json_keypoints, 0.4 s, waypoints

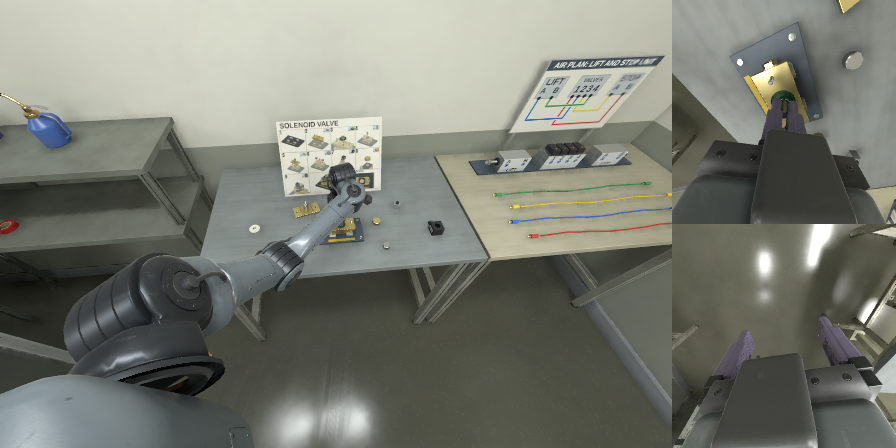R 330 -457 162, 0 0 -100, 0 -100 0, 94. L 448 603 75, -1 0 -100, 78 63 0, 11. Base. Head 66 52. Camera 191 69 799, 25 57 -78, 91 -41 0
{"right": {"points": [330.0, -456.9, 282.2, 330.0, -400.0, 162.2, 330.0, -514.0, 162.3]}, "left": {"points": [448.8, 602.7, 195.0, 459.8, 612.5, 74.9, 436.0, 593.3, 75.1]}, "base": [0.0, 0.0, 0.000], "head": [1.151, 0.902]}

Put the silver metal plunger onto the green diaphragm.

{"right": {"points": [330.0, -456.8, 282.2, 330.0, -399.8, 162.2, 330.0, -513.8, 162.2]}, "left": {"points": [448.4, 602.9, 190.3, 465.7, 617.1, 70.2, 430.3, 588.5, 70.4]}, "base": [0.1, 0.2, -0.001]}
